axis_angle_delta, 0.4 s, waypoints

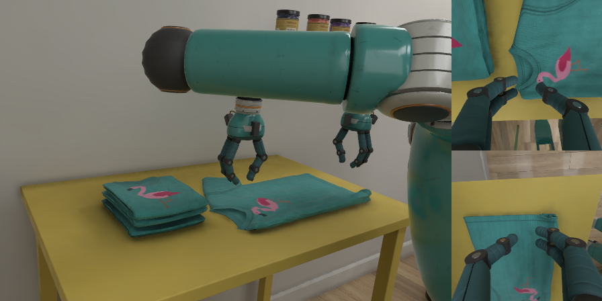R 467 -192 863, 1 0 -100, -100 -2 -1, 28, tips 0 -24 145, 12 22 147, -12 22 147. L 466 189 865, 1 0 -100, -8 -100 0, 29, tips 0 23 146, 12 -22 147, -12 -22 147. Base. Camera -193 695 1138, 80 -55 -25, -55 -83 7

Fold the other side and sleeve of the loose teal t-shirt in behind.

right position: 0.4 0.0 -0.2; rotation: 0.97 0.15 0.17 0.2; gripper: 2.9; thumb: 0.0 0.0 0.0; index: 0.0 0.0 0.0; middle: 0.0 0.0 0.0
left position: 0.3 0.0 -0.3; rotation: 0.07 1.00 -0.02 0.4; gripper: 2.8; thumb: 0.0 0.0 0.0; index: 0.0 0.0 0.0; middle: 0.0 0.0 0.0
base: 7.6 -0.5 0.4
